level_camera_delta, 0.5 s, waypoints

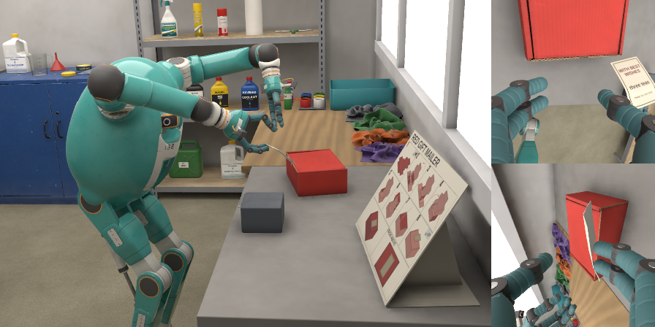R 46 467 1722, 82 48 31, -49 87 -5, 45, tips 0 -31 145, 12 30 146, -12 30 147. L 90 462 1914, 11 90 -42, 3 -43 -90, 55, tips 0 36 145, 12 -36 147, -12 -36 147. Base. Camera 1463, -1 30 95, 100 4 0

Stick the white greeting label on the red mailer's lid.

R500501500500500500499t500500500i500500500m500498500 L500501500500500500501t500500500i500500500m500500499 B500500500
